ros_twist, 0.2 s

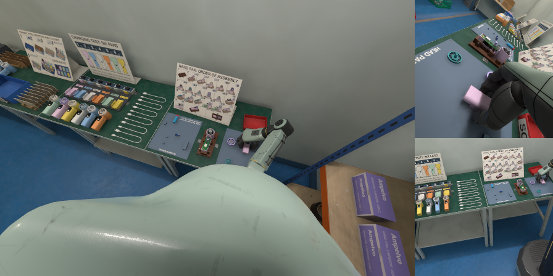R 564 -69 823, 0 0 -100, -1 100 0, 35, tips 19 27 149, 30 81 150, 8 81 150, -14 52 68. Base. Head 19 60. Camera 93 21 1649, 47 16 -87, 32 -95 0

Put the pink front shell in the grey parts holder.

twist: {linear: {x: 0.000, y: 0.000, z: 0.000}, angular: {x: 0.00, y: 0.00, z: 0.00}}
gripper: {position: 0.044}
thumb: {thumb_x: -0.001, thumb_y: -0.033, thumb_z: 0.000}
index: {index_x: 0.000, index_y: 0.035, index_z: 0.000}
middle: {middle_x: 0.000, middle_y: 0.041, middle_z: 0.001}
ring: {ring_x: 0.000, ring_y: -0.005, ring_z: 0.015}
cmd_vel: {linear: {x: 0.000, y: 0.000}, angular: {z: 0.00}}
head: {pan: 0.00, tilt: 0.00}
